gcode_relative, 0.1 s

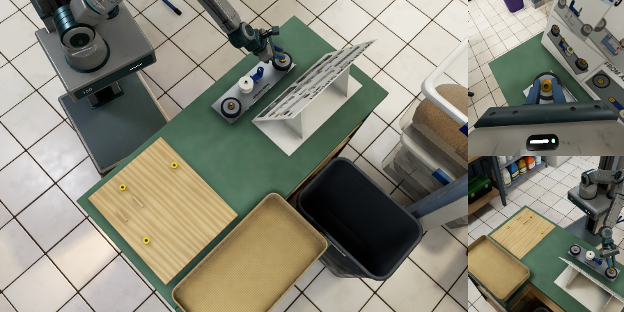R 431 607 94, 23 67 -70, 94 -33 -1, 22. Base. Camera 1082 -72 1486, -27 21 -94, 53 84 4

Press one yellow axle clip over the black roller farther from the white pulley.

G91 G1 X1.3 Y3.6 Z-1.9 A0.0 B0.0 C0.0 S1.4
